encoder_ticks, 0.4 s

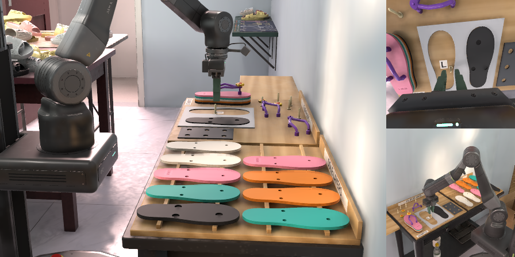R joints -42 36 91 0 53 43, 454 270 71, 0 -1 -100, 0 -100 1, 20. Torso joints 333. Base. Camera 531 -1320 459, -9 95 -30, 100 9 -1
1567,2460,3078,2045,2656,2532,20,333,0,0,2048

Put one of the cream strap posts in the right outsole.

1567,2466,3079,2048,2649,2530,20,333,0,0,2048
